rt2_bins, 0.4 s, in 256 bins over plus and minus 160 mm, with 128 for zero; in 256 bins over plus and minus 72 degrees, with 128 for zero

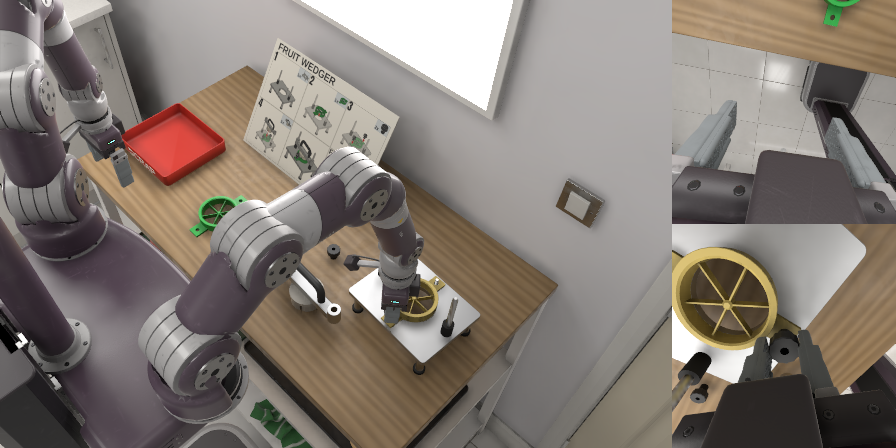R 474 -205 1017, 1 0 -100, -77 -64 0, 30. L 239 399 1155, 0 1 -100, 0 -100 -1, 94. Base. Camera -82 -601 2129, 44 45 -78, 71 -70 0

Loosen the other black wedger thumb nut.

0 128 128 129 128 128 209 255 128 128 128 128 128 128 0 128 128 128
